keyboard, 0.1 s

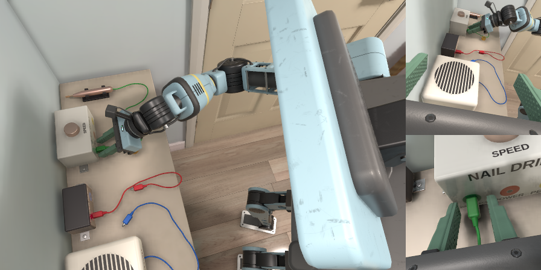R -228 749 319, -77 60 -22, -27 0 96, 35. L -91 478 -174, -24 38 89, 97 0 26, 110. Base. Camera 784, 7 90 44, 100 -8 0

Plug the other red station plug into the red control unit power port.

R> d5 r6 s1
